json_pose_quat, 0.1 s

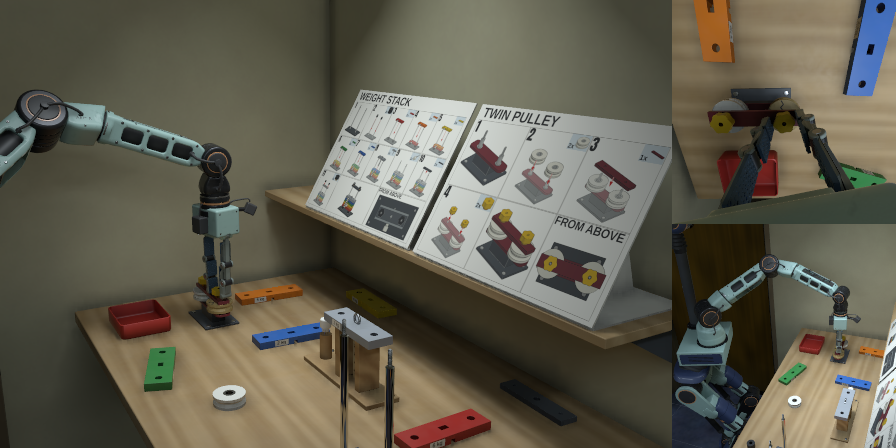R 642 10 94, 0 0 -100, -8 -100 0, 38. Camera -325 -1220 628, 72 65 -25, 67 -74 0
{"arm": {"position": [0.642, 0.010, 0.094], "rotation": [0.001, -0.999, 0.038, 0.000], "gripper": 0.038}}

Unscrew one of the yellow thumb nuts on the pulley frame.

{"arm": {"gripper": 0.015}}
